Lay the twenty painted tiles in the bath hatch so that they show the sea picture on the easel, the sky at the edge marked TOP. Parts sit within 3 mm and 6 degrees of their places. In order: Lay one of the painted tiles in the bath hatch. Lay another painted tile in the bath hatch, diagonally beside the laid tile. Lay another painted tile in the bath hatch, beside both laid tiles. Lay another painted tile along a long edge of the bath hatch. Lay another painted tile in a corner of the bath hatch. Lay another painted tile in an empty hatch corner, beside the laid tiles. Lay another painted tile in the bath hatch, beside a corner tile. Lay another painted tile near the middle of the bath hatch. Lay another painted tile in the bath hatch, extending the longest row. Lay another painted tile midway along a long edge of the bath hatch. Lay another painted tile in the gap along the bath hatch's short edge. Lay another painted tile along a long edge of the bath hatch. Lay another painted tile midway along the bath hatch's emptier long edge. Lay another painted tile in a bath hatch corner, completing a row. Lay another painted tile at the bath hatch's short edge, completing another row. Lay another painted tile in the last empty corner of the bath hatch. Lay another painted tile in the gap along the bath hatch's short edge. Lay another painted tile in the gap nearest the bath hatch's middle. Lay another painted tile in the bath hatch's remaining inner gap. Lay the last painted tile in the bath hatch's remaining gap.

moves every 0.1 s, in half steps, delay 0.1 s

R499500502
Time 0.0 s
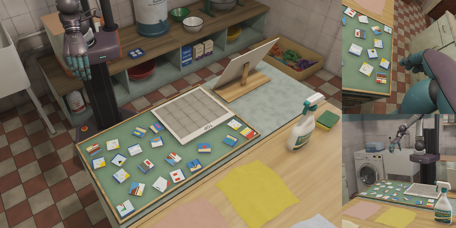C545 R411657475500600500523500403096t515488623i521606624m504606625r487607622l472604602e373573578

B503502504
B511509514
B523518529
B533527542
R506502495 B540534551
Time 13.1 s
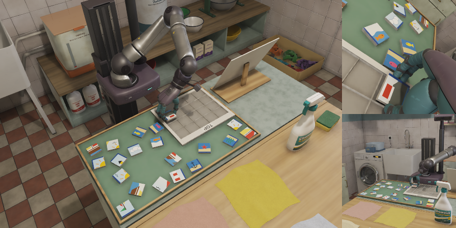C545 R487725475495600496417494445045t515514624i523574626m506574625r490542556l478541551e497660580

hold
hold
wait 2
R496498499
hold
hold
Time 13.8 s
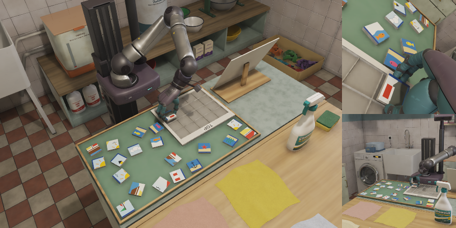C545 R487725475495600497417494445045t514514624i523574626m506574625r490543556l478541551e497660580

hold
R497504498
R495510496500498500500
R495512496
R497510498t501514498i500493498m500493498
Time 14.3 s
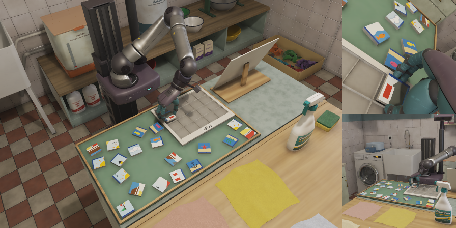C545 R487726474495600497417494445045t514514624i523574626m506574625r490543556l478541551e497660579

R498506499t500505500i500498500m500498500
Rt500499500i500501500m500501500
Rt500497500i500503500m500503500
Rt500495500i500505500m500505500
Rt500495500i500509500m500508500r500499502l500499504
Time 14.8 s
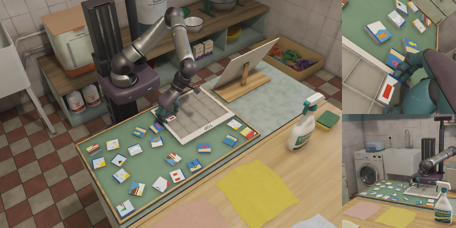C545 R487727474495600497417494444051t514511624i524577626m506577626r490543556l478541551e498660579

Rt500499500i500506500m500506500r500498506l500499503
Rt501501500r500499504l501498506
Rr500499503l501500503
R497490500r500500502l500500503
R497480500t500501500l500500502
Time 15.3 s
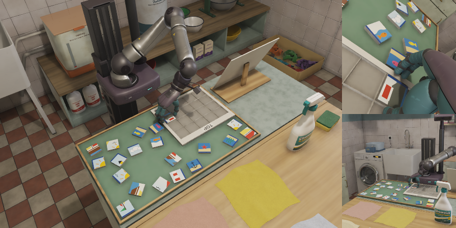C545 R487727474495600497417494444058t515510624i524583626m506583626r490541562l478540556e498660579

R496468495r500500502
R496462482500498500500r500500502
R494464455500496500500r500500502l501500501
R491472426501492498500r500500502l501500501
R488482393501488498500
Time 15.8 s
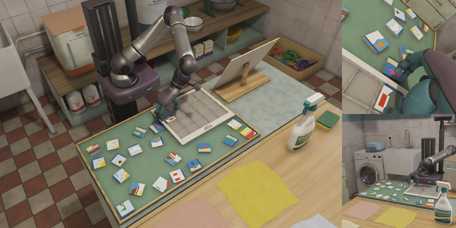C545 R487721470495600497418494443058t515510624i524583626m506583626r490541564l478540558e497658577

R487488369501484498500l500499501
R485492355500482497500r500499501
R484494349500482497500
R482496348500482497500
R484496347500482497500
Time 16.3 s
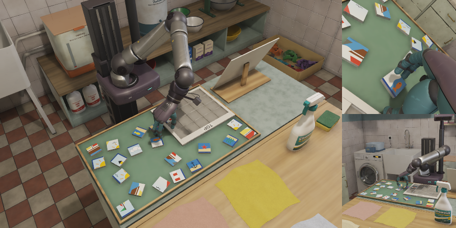C545 R484719442496600498425496434058t515511624i524583626m506583626r490540566l478539560e500654554

R484498347500482497500
R484502347500482497500e483522361
R482506348500482497500e477532362
R483512351500482497500
R485520365500484497500
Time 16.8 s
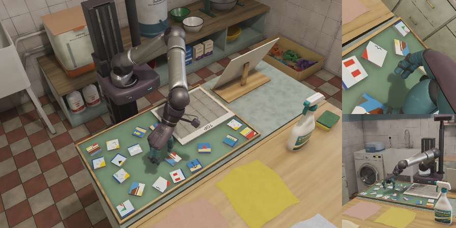C545 R481720407498600498435497424058t515511624i524583626m506583626r490540566l478539560e496659519

R487528385501486498500
R493532417501490498500
R494530445
R498520473498496499500
R498510489
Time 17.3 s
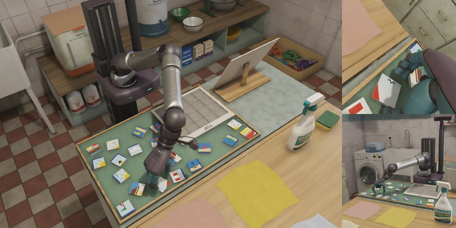C545 R480725389498600499440498420058t515511624i524583626m506583626r490540566l478539560e491666502

hold
hold
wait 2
R496514502
R495526504
R495532504
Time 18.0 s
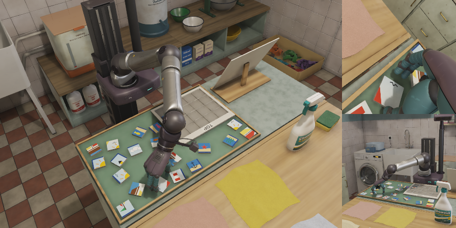C545 R480727389499600498441498420058t515511624i524583626m506583626r490540566l478539560e491666502

R496524502t500506500i500494500m500494500
R497514500t500512500i500488500m500488500
Rt500512500i500488500m500488500
Rt500503500i500500499m500499500
Rt501510499i499499499m500499498r500501498l501501498
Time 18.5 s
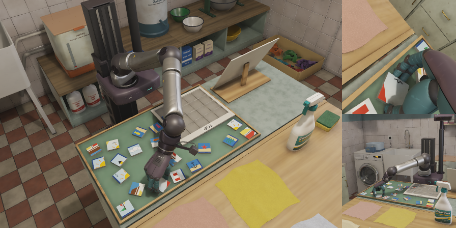C545 R479730389499600498441498420046t515514625i524575626m507576626r490540566l478539560e492667502

Rt501517497i499496498m500496497r500500497
Rt502518497i499493499m499493498l501501497
R497492500t502518497i499491499m499491498r500500497
R496482502500498500500r500500497l501500498
R500468507500496500500m500491498l500500498
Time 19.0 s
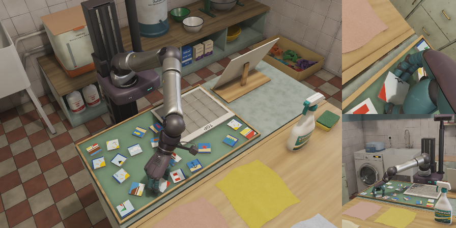C545 R480730389499600499441498420045t515517624i523577625m506577625r490540563l479540557e491667502

R503458520500492500500t501518497i500491499r500500497l500500498
R512456544500482500500
R521456571500470500500r500501497l500501498
R532462603500456500500
R540468626500446500500e480396625
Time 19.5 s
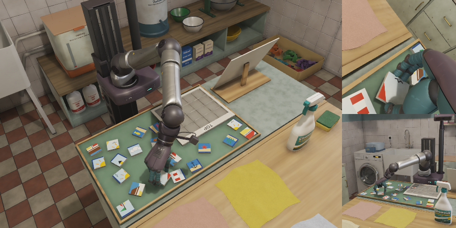C545 R482722397499600498451498413045t515517624i524577625m506577625r490541559l478540553e491655514

R543478641500440500500r500501498l500501498e459394630
R546488648500438500500e439398622
R546496648500438500500e419404609
R544498647502436501500e404412596
R544500647503436500500t500518497r500502499
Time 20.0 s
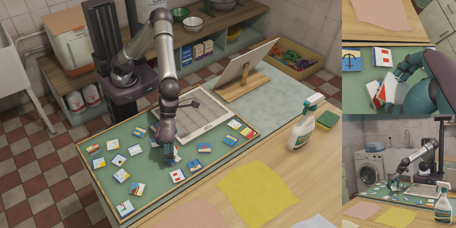C545 R492719426500600497492497400045t515517624i524577625m506577625r490542556l478541551e478634539

R544502647503436500500
R544504647501438498500
R544508644500438500500
R539518630500444500500
R534528611500452500500
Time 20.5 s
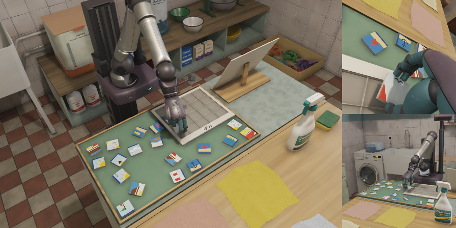C545 R500719453501600498532498405045t514517624i524576625m506577625r490543556l478542551e458623550

R522530580503466500500
R516528552503478500500
R507518528
R503508512501494498500
hold
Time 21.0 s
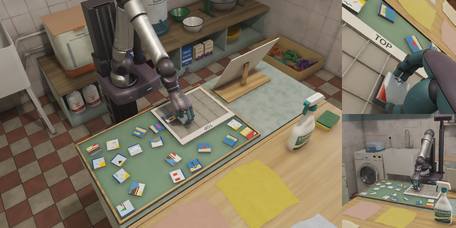C545 R506725470501600498555498416045t514517624i524576625m506577625r490543556l478542551e448620550

hold
hold
Rt502518497
R496502502500502500500
R498506503
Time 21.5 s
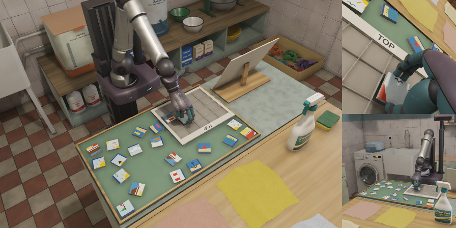C545 R506725470501600499555498417045t514517624i524576625m506577625r490543556l478542551e448620550

R496510505500504500500
R498510503
Rt501509499i499496500m500496500
R497504500t499500500i500499500m500499500
Rt500498500i500502500m500502500
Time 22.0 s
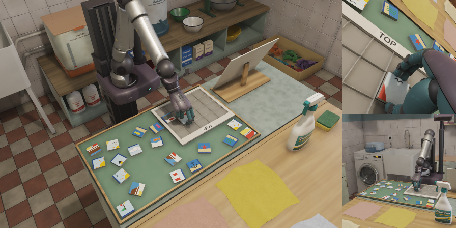C545 R506727471501600499554498416046t515516624i524577626m506577625r490543556l478542551e449620550

Rt500496500i500504500m500504500
Rt500495500i500506500m500506500r500499502l500499501
Rr500496504l500499504
Rt501498500m500502500r500499505l500499503
Rr500499503l501499505
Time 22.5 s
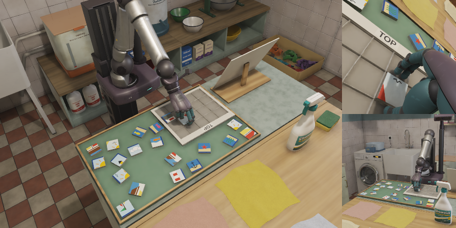C545 R506727471501600499554498416057t514510624i524583626m506583625r490541558l478540553e450621550

R499494502r500501505
R499484502l500500503
R498472496l500500502
R496462489500498500500r500500502
R489462472500496500500
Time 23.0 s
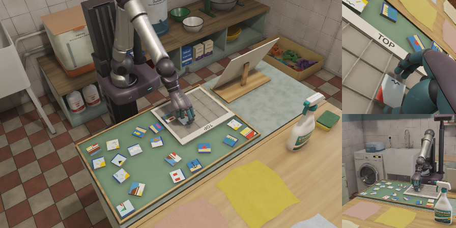C545 R506725471501600499554498416057t515511624i524583626m506583625r490541564l478540558e448620551

R482466448500494500500l501500501
R475474418500492500500r500499501e510502460
R468482393500490500500e529508442
R465490375500488500500l500499501e540514425
R462494368498486499500
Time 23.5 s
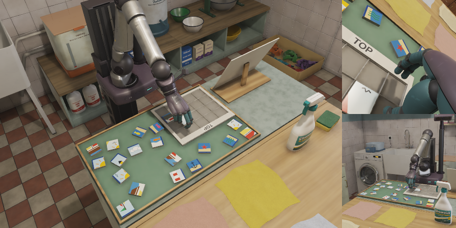C545 R501719454501600499559499419057t515511624i524583626m506583625r490540566l479539559e450621542

R460500364498486499500
R459506363498486499500
R460516371498486499500
R465526388500488497500
R471530413500492497500
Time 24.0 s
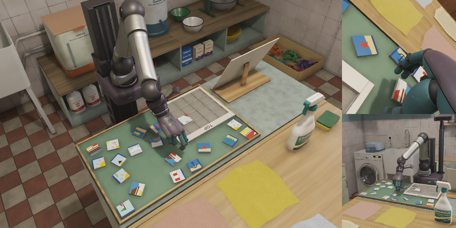C545 R494720428501600499566499425057t515511624i524583626m506583625r490540566l479539560e455626525

R480530440498494499500
R487522465
R494514485
R496504495
R497502500500500500500
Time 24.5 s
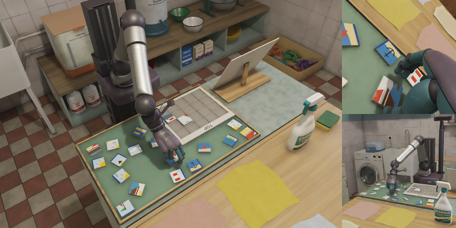C545 R491726418501600498569498427057t515511624i524583626m506583625r490540566l479539560e456631512

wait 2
R499498502
hold
R499506502
R499518502
R497528500
R500526500
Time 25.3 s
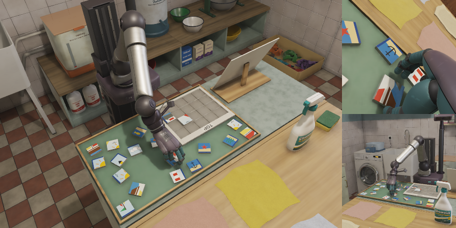C545 R491727418501600499569498427057t515511624i524583626m506583625r490540566l479539560e456632512

R500518500t500512500i500488500m500488500
hold
Rt500511500i500489500m500489500
Rt500504499i499501499m500500499l500500499
Rt501512498i499498499m500497498r500500497l501500498
Rt501518496i499495498m499494497l501500497
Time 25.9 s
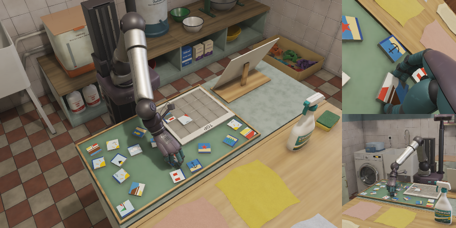C545 R491730418501600499569498427047t515515625i524577626m507577626r490540566l479539560e457633510

R497496500t501517497r500500497
R499486502t501518497i499490499m500490498r500500497l501500497
R499472504500502500500t501517497
R500462510498508499500r500500497l501500497
R501458528498522499500r500500497
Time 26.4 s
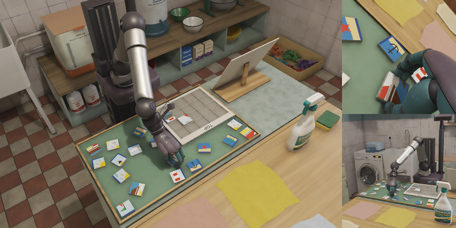C545 R491728418501600499568498427045t515517624i523577625m507577625r491540561l480539555e456631512

R504458554498540499500
R507462573498554499500r499501497l500501498
R509470580497560500500e531476614
R508476579496560499500e539486613
R507482576496560499500r500501499l500501499e548498612
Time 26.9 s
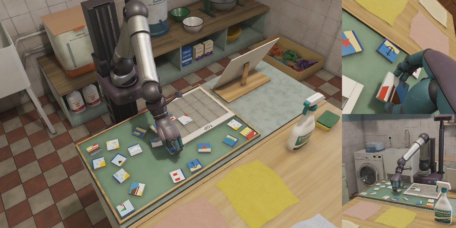C545 R492721428501600497546497411045t516517624i523577625m507577625r490540558l479540552e460627527

R506486578496560499500e561512617
R507490580496562499500e572528620
R508492582496564499500t500518497r500501499l500501499e573540621
R510494593496574502500e587562634
R509496610495588504500
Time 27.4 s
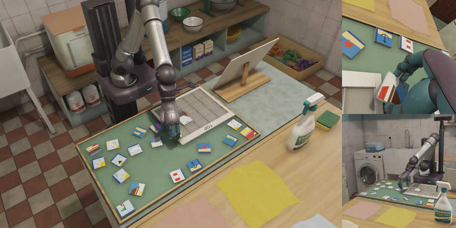C545 R494719445501600495504495400045t515517624i523577625m507577625r490541557l479541551e471629551

R513496625493600502500i500491499r499501499
R514498634492606504500
R514506627494600505500
R512518613496588505500
R509526587498568503500
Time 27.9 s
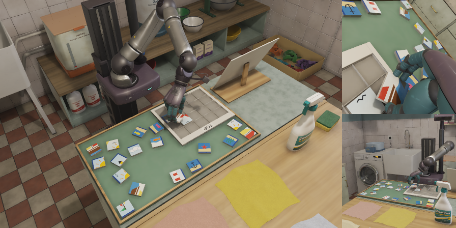C545 R497720472494600492436491424045t515517624i524576626m507577625r490542556l478542551e492655583

R504530561500548503500
R502524537500530503500
hold
hold
Rt502518497m499490497r500501500
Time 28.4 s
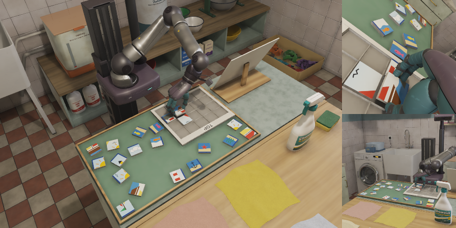C545 R498724482491599493417489445045t515517624i524576626m507577625r490542556l478542551e496662586

hold
hold
R499506502
R499510502501502498500
R499514502
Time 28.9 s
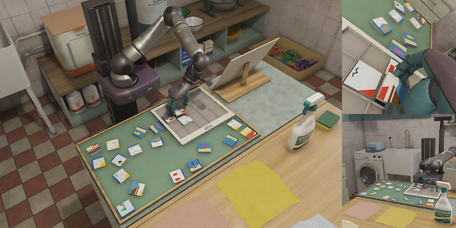C545 R499725482491599494417489445045t515516624i524576626m506576625r490543556l478542551e496662585

R497512500t501514498i499494499m500493499
R497508500500500500500t500505500i500498500m500498500
Rt500499500i500501500m500501500
Rt500497500i500503500m500503500
Rt500495500i500505500m500505500
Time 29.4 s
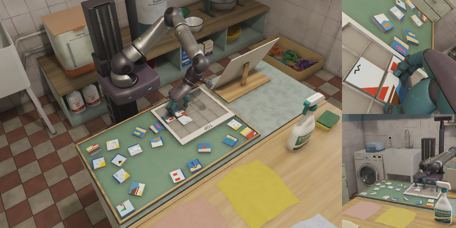C545 R499727482491599494417489446047t515515625i524577626m506577626r490543556l478542551e497663585

Rt500495500i500506500m500506500r500498504l500499504
Rt500497500i500504500m500504500r500499504l500499503
Rr500498507l501498506
Rr500500504l500500503
R497490500r500500504l500500503
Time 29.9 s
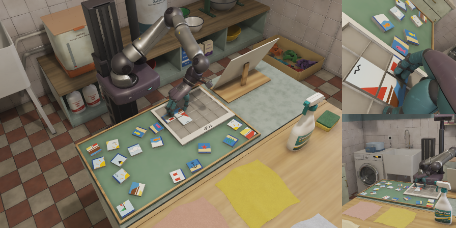C545 R499727482491599494417489446058t515510624i524583626m507583626r490541561l478540556e497663585

R497478500r500500502l500500502
R494466495r500500502
R485462486
R469466469501502498500r500500501l501500501
R449474448501504498500r500499501
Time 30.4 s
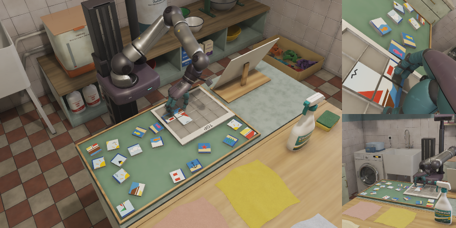C545 R497722481491599494417489446058t515510624i524583626m507583626r490541565l478540558e496660584

R426482426502506497500
R411488409502508497500r500499501l500499501
R401492399502508494500
R396494396502508494500
R396498396502508494500
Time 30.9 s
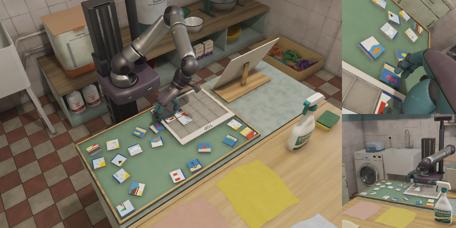C545 R484719466493600496414492449058t515510624i524583626m507583626r490540566l479539560e497655571

R396500396501508496500
R397504394501508496500
R399510395501508496500
R406520406501508496500
R419528421
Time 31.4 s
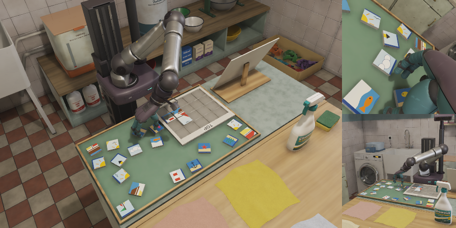C545 R463720444496600499411496454058t515510624i524583626m507583626r490540566l478539560e498651546

R441530445500504497500
R462528464
R479518481
hold
hold
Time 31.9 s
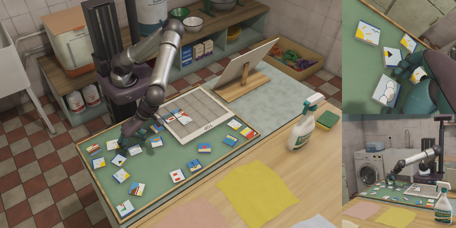C545 R451725432498600499410498457058t515510624i524583626m507583626r490540566l478539560e496652531

hold
hold
R497516500
R497528500
R497534500
R497526500t500506500i500494500m500494500
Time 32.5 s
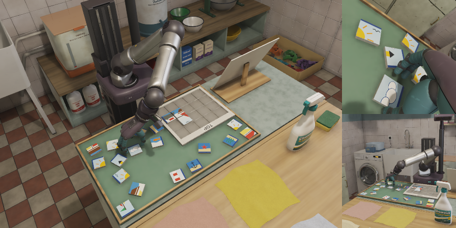C545 R451728432498600499410498457058t515510624i524583626m507583626r490540566l478539560e497654529

R497514500t500512500i500488500m500488500
Rt500512500m500488500
Rt500503500i499499500m500499500
Rt501510499i499499499m500499499r500500498l501501498
Rt501517497i499496498m499496497r500500497
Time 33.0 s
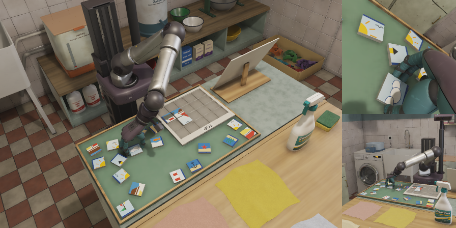C545 R451730432498600499410498457048t515514625i524577626m507577626r490540566l479539559e497654529

R497502500t501519497i499493499m499493498l501500497
R497494500t501519497i499491499m500491498r500500497l501500497
R497482500m500491498r500500497
R500470503500496500500r500500497l500500498
R506460505500488500500r500500497l500500498e491480521
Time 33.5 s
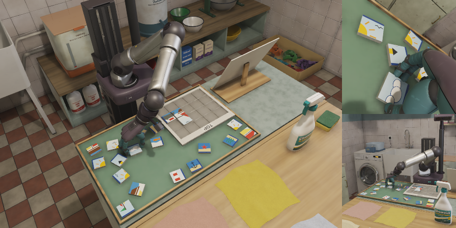C545 R451729432498600499410498457045t515516624i523576625m506576625r490540561l479539555e496653530

R518456509500468500500e482464539
R532458514500448500500r500501497l500501498e466446557
R546462522500426500500e441422571
R557468528500410500500e411406573
R564478531500400500500r500501499l500501498
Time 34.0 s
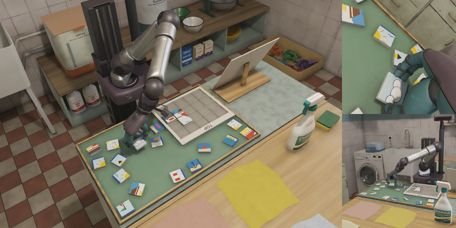C545 R458720435499600499433498426045t515516624i523576625m506576625r490541558l479540553e488641541

R569488532500396500500
R569494532500394500500
R566498533501396498500r499501499l500501499
R563496530500402497500
R557494528498410499500
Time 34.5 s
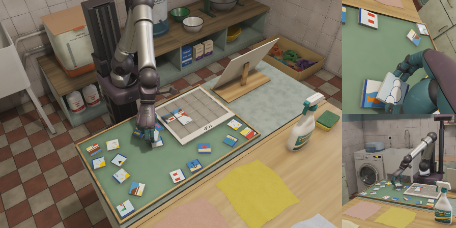C545 R471720441499600499495499400045t515516624i523576625m506576625r490542557l478542551e464625546

R553492526498414499500
R552494527498416499500
R553494526500416497500
R558496526500410497500
R562498527501404498500
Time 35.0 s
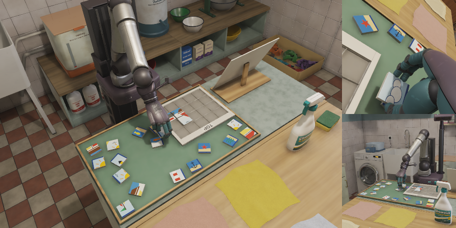C545 R483719446500600498554499416045t515516624i523576625m506576625r490542556l478542551e442620539

R565500530501398498500
R568500529502396497500e522514439
R570502531502394497500
R570504531502394497500
R569504532502394497500
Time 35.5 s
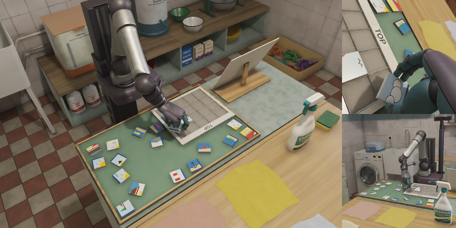C545 R499719453501600499598499482045t515516624i523576625m506576625r490542556l478542551e444623526

R567506531502394497500
R561514529504402498500
R551524526503416500500
R538530519501438498500
R525528514501458498500
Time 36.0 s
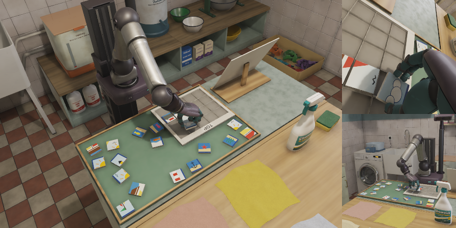C545 R510722458501600501590499543045t515516624i523576625m506576625r490542556l478542551e451629513

R514520508501476498500t500518497i500491499r500501499
hold
hold
hold
hold
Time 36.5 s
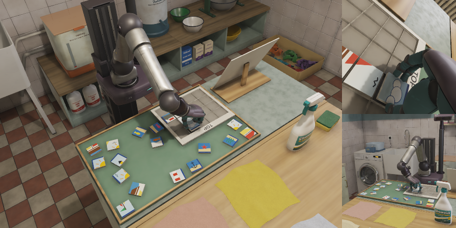C545 R513725460502600501583498555045t514516624i524576626m506576625r490543556l478542550e454633508

R496504502500504500500
R496508502
R496510502500504500500
R497510500t501514498i499494499m500493499
Rt500505500i500498500m500498500
Rt500499500i500501500m500501500
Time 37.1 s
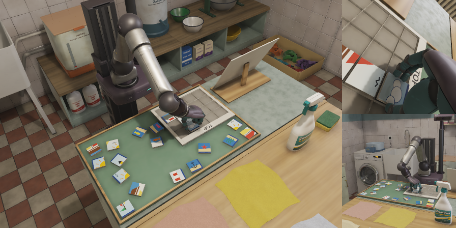C545 R513727460502600501584498554045t514516624i524576626m506576625r490543556l478542550e454633508

R499500502t500497500i500503500m500503500
Rt500495500i500505500m500505500
Rt501495500i500507500m500506500r500498504l500498504
Rt501497500i500504500m500504500r500499503l501497504
Rr500498507l500499504
